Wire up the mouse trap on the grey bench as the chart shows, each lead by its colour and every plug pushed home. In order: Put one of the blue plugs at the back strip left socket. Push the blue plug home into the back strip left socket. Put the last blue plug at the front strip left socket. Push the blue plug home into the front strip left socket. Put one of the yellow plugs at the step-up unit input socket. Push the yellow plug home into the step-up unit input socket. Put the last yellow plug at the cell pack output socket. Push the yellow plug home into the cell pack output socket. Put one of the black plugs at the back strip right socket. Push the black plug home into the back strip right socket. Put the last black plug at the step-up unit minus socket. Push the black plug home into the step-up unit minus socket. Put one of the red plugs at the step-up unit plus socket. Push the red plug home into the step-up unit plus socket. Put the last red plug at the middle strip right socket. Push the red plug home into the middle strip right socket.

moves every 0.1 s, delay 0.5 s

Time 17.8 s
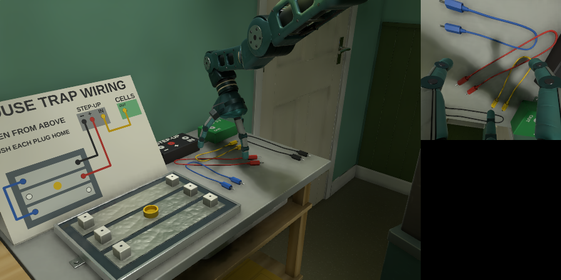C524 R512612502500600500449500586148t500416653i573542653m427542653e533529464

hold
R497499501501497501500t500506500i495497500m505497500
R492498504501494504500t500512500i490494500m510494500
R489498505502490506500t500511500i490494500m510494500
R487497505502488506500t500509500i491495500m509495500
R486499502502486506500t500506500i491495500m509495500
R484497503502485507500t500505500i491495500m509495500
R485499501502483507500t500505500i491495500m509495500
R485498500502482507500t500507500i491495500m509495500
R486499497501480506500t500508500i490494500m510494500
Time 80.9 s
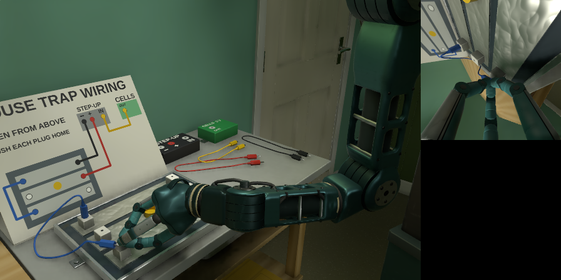C524 R461612391419558497534543417000t500492653i506504653m493504653e574588404

R500486500m499501500
R500493500
R500497500
hold
hold
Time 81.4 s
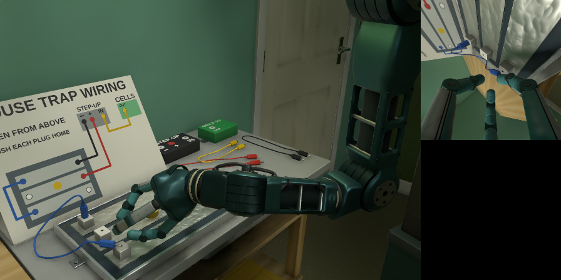C524 R461604392419558497534543417028t500477652i519511653m481511652e573588404

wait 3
R499500500493502501500
R498499501486504503500
R498498501479506505500
R499499501474508505500
R498499501471510506500
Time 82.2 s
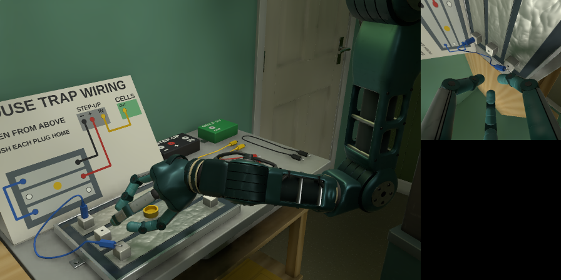C524 R461600392419558497534543417030t500477652i520512653m480512653e573589404

R498499501471511506500
R498499500472511505500
R498499500472512505500
R498499500473513505500
R498499500473514505500
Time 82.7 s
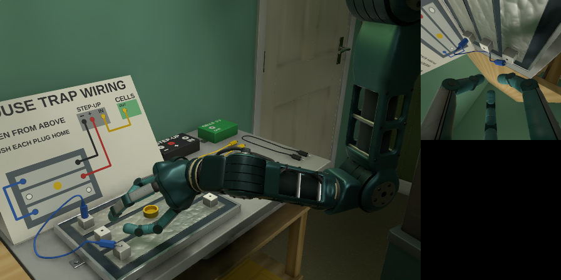C524 R460599391415551487523515404030t500477652i520512653m480512653e573588404

R498499499474515504500
R498499499474516504500
R498499499474516504500
R498499499475517503500
R497498498475518503500
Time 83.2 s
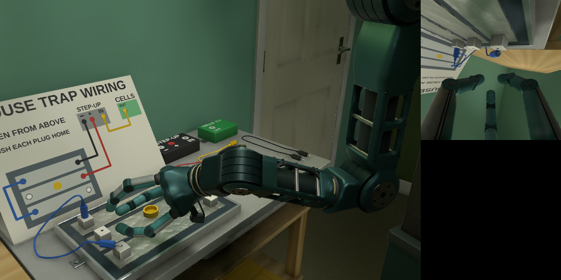C524 R459598392408535485503467406030t500477652i520512653m480512653e573589404

R497498498476519502500
R497498499476519502500
R497498499476520502500
R497498499477521501500
R497498499477521500500
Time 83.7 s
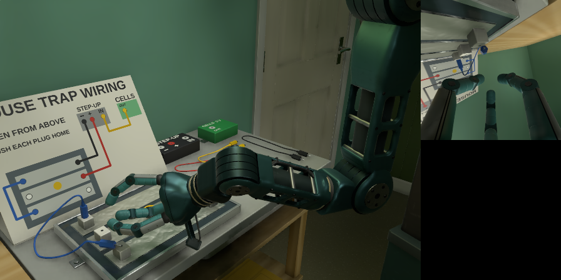C524 R458598391403526499481428434030t500477652i520512653m480512653e570589403

R497498498478521500500
R497497499479522499500
R496497499479523498500
R496497499479523498500
R496497499480523497500
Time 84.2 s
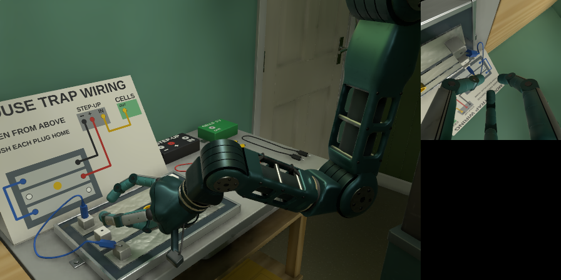C524 R456597391407528523467408479030t500477652i520512653m480512653e562588399

R496497500480524496500
R496497500480524497500
R496497500480524498500
R497497500480523499500
R497497501480523499500
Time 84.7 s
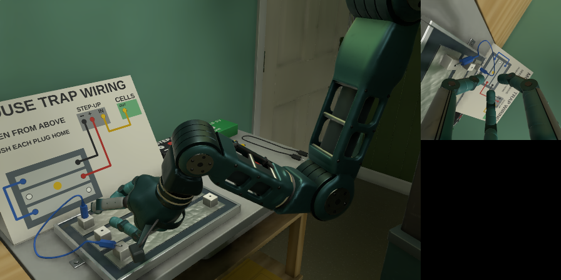C524 R455596391422544545466410529030t500477652i520512653m480512653e549586394

R497497501480523498500
R496497501480524497500
R495497501480523495500
R495497501480523494500
R496497501481523492500
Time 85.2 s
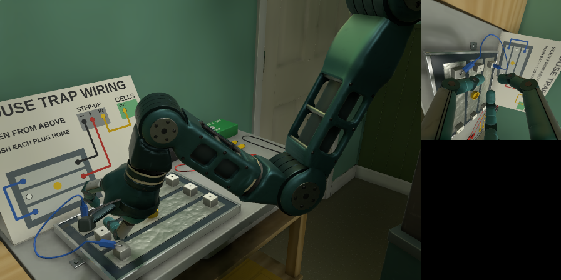C524 R454595391446565553483430569030t500477652i520512653m480512653e535581390

R496497501482523489500
R495497501483522486500
R495497502484521484500
R495498502487519481500
R495499502489517478500
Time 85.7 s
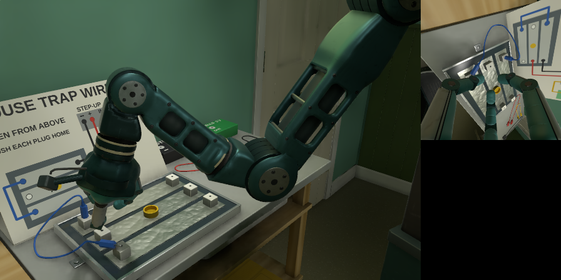C524 R452594391474586543513459590030t500477652i520512653m480512653e524576392

R495499501490516477500
R496498501490515477500
R497498502490516480500
R497499502490517483500
R498500502492514487500
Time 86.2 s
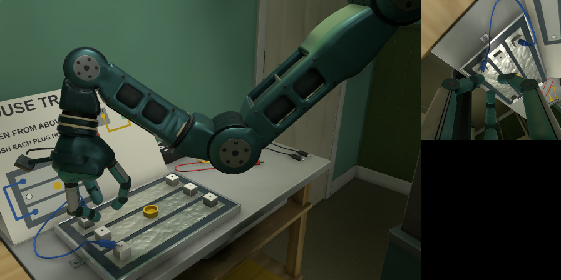C524 R451593391515596522538474589030t500477652i520512653m480512653e509565398

R498499502495510491500
R499500501497506496500
hold
hold
hold
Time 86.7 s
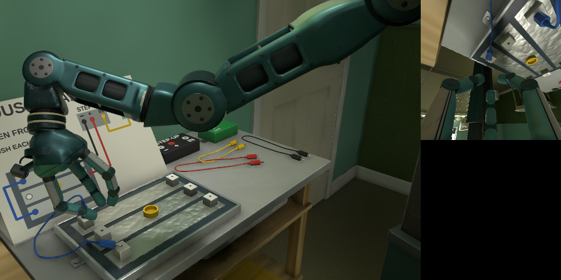C524 R450592391552585496552472580030t500477652i520512653m480512653e495548404

R500502500
R500509500e500508499
R500518500e500516499
R500524500e500521499
R500524500e500521500
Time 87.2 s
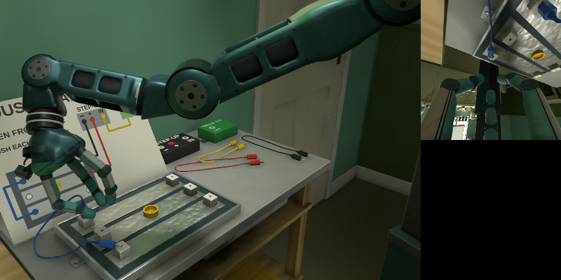C524 R450592391557582489557471577030t500477652i520512653m480512653e493544407

R500521500e500520500
R500513500e499519500
hold
R500500500
hold
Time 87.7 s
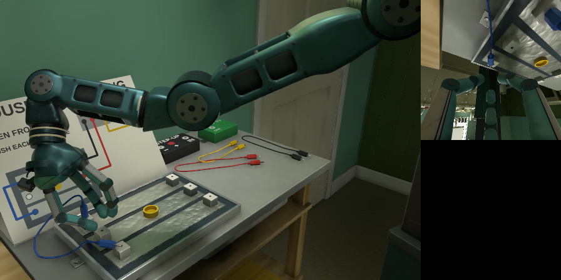C524 R450600391557582489556471577030t500477652i520512653m480512653e493549407

hold
hold
R501506500501499500500
R501512499502499501500
R501515499
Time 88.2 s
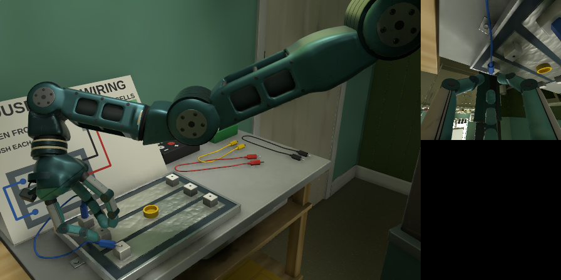C524 R450604391556582489556472577030t500477652i520512653m480512653e493556407

R500514500
R500511501
R500508501
R500504500
hold
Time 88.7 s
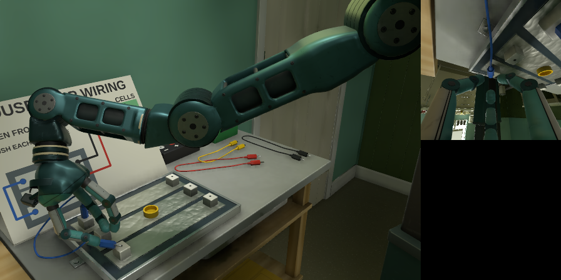C524 R450608391556582491556471577030t500477652i520512653m480512653e493557406

hold
hold
Rt500505500i495497500m504497500
hold
Rt500505500i495497500m505497500
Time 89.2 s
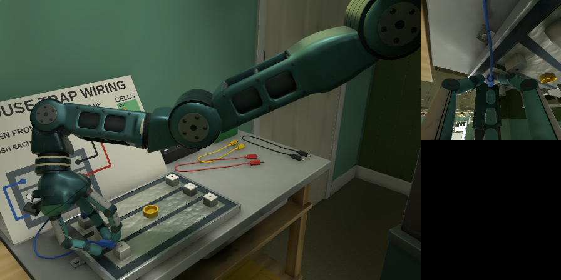C524 R450612391556582491556471577030t500477652i520512653m480512653e494557406

Rt500505500i495497500m505497500
Rt500505500i495497500m505497500
Rt500501500i499499500m505497500
Rt500502499i497498498m502499499
Rt500512494i484491491m513493492
Rt500520489i475485483m522487484
Rt500514493i483490489m514492491
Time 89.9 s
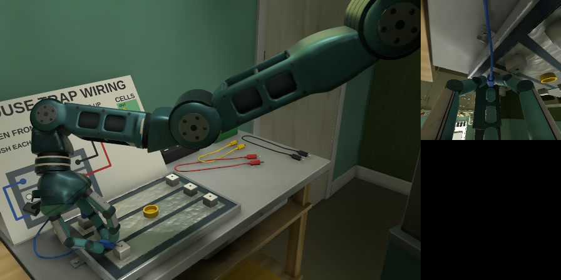C524 R450612391556582491556471577018t500483653i515509653m485509653e494557406

Rt500509495i487492491m502499499
R500502500i486491491m499500501
Ri486491491
Rt500510495i486490490m500500501
Ri485489490m501499501
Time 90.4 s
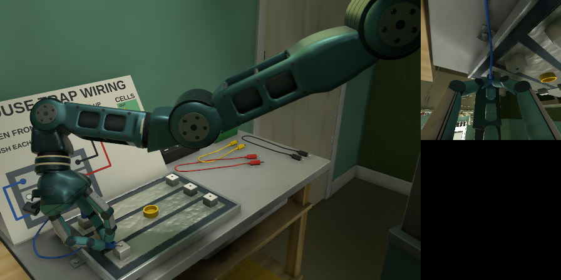C524 R450612391556582491556471577002t500488651i510506651m496502647e494557406

R500503500t500512494i484488489m502499500
Rt501513493i483487487m503498499
R501503500t501514492i482486486m504498499
R501501500t501515492i480485485m505497498
R501498500t501515491i480484484
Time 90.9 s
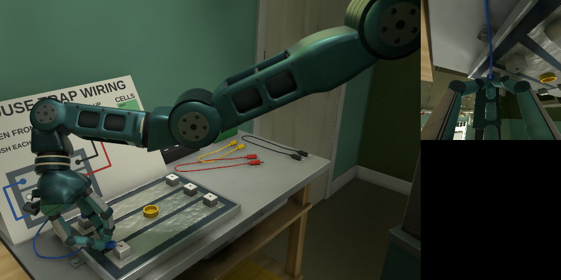C524 R450612391556582491556471577001t500489651i510506651m497502647e493557406

R501494500t501516491i479483483m506496497
R500491500t501516491i478483482m514492490
R500488500t501517490i477483481m514492489
R500485500t501518489i476482480m515491488
R501487500t501519489i475482479m515491488
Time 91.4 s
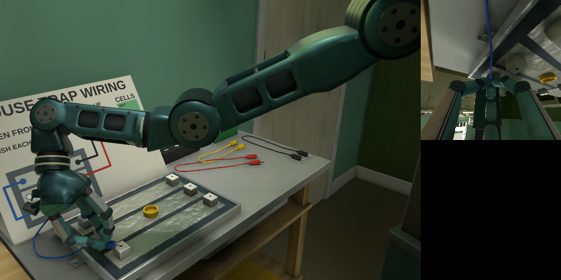C524 R450612391556582491556471577001t500489651i510506652m497502647e493557406

R501493500t501519488i474481478m516491487
R500498500t501520488i473481477
Rt501521487i473481476m517490486
Rt501521487i472480475m518490485
R501494499t501522486i471480474m519489484
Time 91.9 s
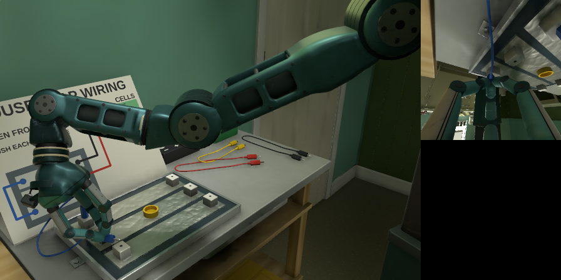C524 R450607391556583491556471577000t500490651i510506652m498501647e494557406

R502484498501500501500t501522486i471480473
R503480497503501505500t501522486i471480473
R504486497507503511500t501522486i471480473
R505493497511505516500t501522486i471480473
R506496496512506520500t501522486i471480473
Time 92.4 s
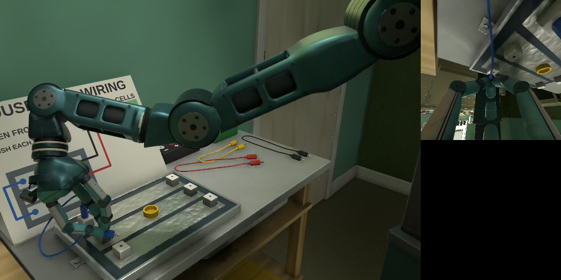C524 R450605391556582491556471577000t500490651i510506652m499501646e493557406

R507496495513506524500i471483475
R507497494513505526500
R507498494513504527500
R507500494513503528500
R507502494512502528500
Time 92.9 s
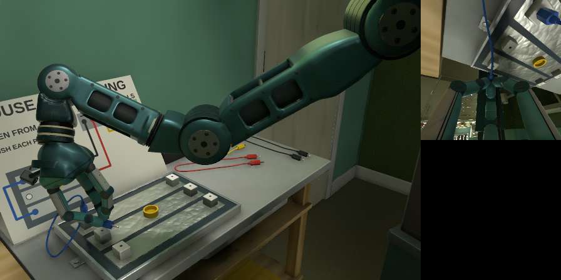C524 R451599390543590496563473572000t500490651i510506652m499501646e499566403

R507503494511501528500
R507504495511501529500
R506505496510500529500
R505506497509499528500
R504506498509498526500
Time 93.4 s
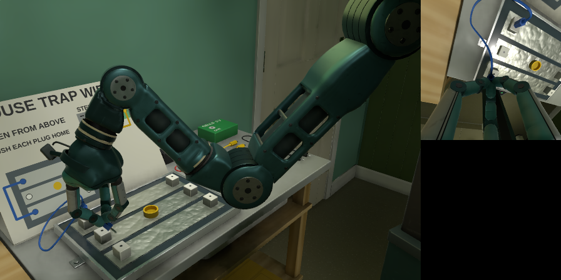C524 R453598388497599515578493562000t500490651i510506652m499501646e517584396

R503507499508497524500
R502507499507497522500
R502510499505498517500
R502514498503498511500
R501513499
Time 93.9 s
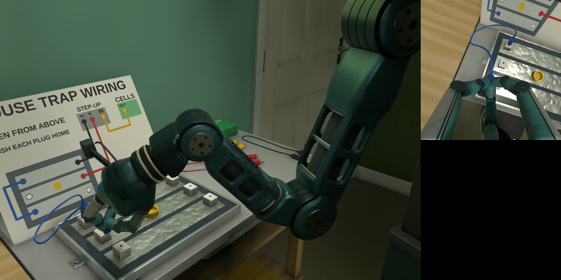C524 R455599386450581531575522563000t500490651i510506652m499501646e546598395

R500507499500499502500
R499502500
hold
hold
Rt500519488i474485479m515491487
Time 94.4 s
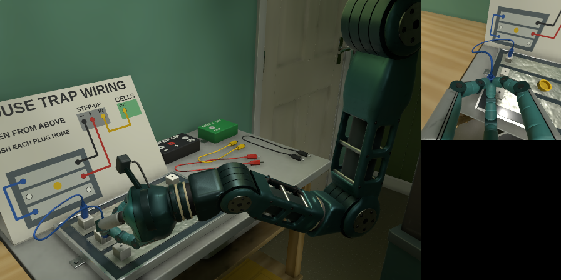C524 R456603385425556535562539568000t500490651i510506652m499501646e567601401

Rt500514492i479488485m510494492
hold
Rt500515492
hold
hold
R511502509
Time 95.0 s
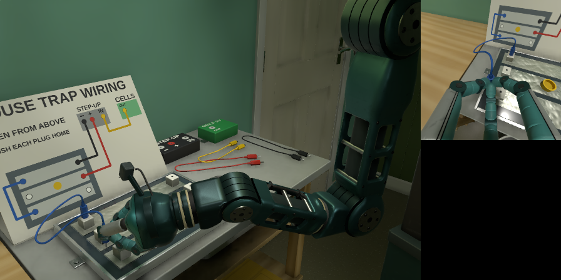C524 R456605385424555534560540569000t500490651i510506652m499501646e568601402

R520505516
R517505513
R507503505
hold
hold
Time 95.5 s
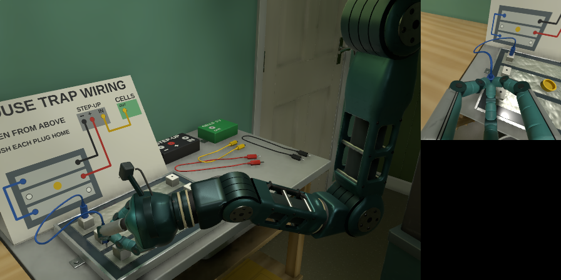C524 R456605385424555534560540569000t500489651i510506652m499501646e568601402

hold
R500500500
hold
hold
hold
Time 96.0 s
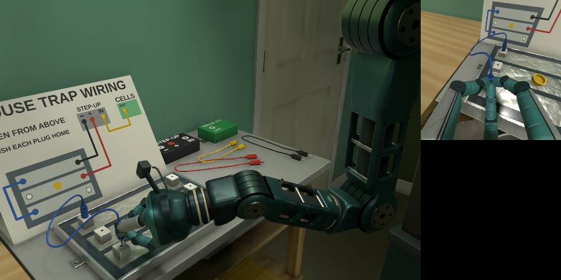C524 R461607390424555534560540569000t500489651i510506652m499501646e575601404

R499501500
R499501500
R499502500
R500503500
R500504500
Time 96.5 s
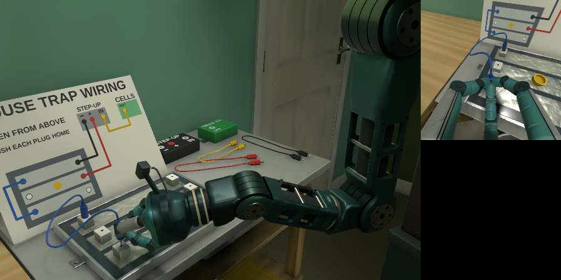C524 R461607390424555534560540569000t500489651i510506652m499501646e575601404

R500504500
R500504500
hold
R501503500i478487484
Rt500514492i480488486m510494493
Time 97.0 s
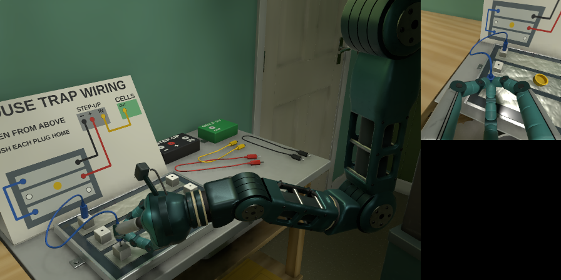C524 R461608390424555534560540569000t500489651i510506652m499501646e575601404

Rt500515491i478487484m511494491
Rt500518489i476486481m514492489
Rt500521487i472484477m517490485
R500504500
R500507500i471483477m518490485
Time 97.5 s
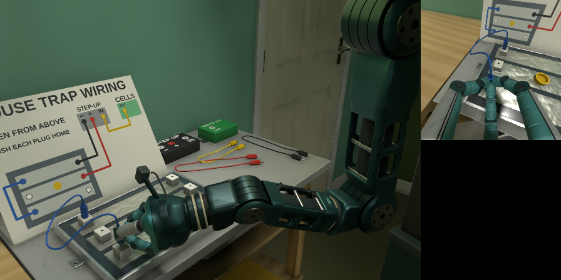C524 R461609390424555535560540569000t500489651i510506652m499501646e575601405

R500507500
hold
hold
R499501500i472484477m517490486
R499499500t500514492i480488485m509495493
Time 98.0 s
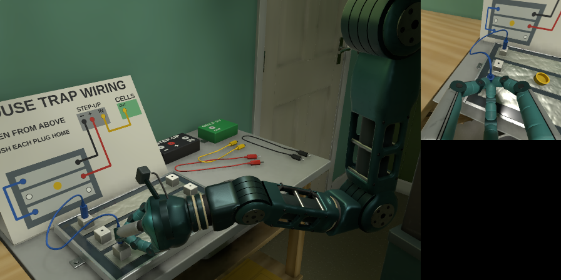C524 R461609390424555535560540569000t500490651i510506652m499501646e576601405

R499498500t500500498i495497495m495503501
R499497500499501499500t500490502i507504500m484509506
R498496501496501492500t500489502i509505501m483510506
R497494502493500484500t500489503i510506502
R496494502491499480500t500496501i505503501
